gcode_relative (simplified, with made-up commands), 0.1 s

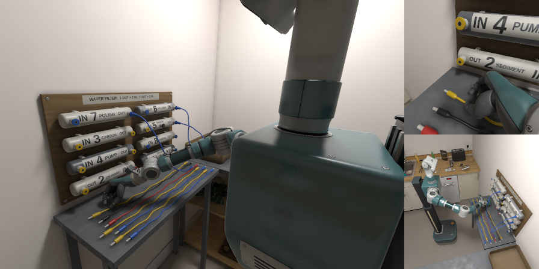R 681 29 22, 2 55 -83, 97 19 14, 11, tips 15 28 124, 15 65 125, 7 43 74, -10 40 66, -21 39 60. Base. Camera 10 314 505, 58 -77 -27, -79 -61 5

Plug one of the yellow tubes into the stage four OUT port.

G91 G1 X-2.3 Y2.0 Z9.6 A-0.3 B1.9 C0.0 S11.1
